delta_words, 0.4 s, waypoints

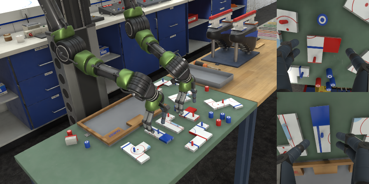R 12 640 922, 0 100 0, -73 0 -68, 58, tips 0 -38 145, 12 37 146, -12 37 146. L 167 647 1075, 0 100 1, 69 0 72, 104, tips 0 61 146, 12 -60 147, -12 -60 147. Base. Camera 693, -5 46 89, 99 10 0

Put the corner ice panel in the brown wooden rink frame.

R right 0 open 1t500500500i500500500m500500500 L right 1 down 36 near 4 tipaway 0 open 1t500500500i500500500m500500500 B500500500
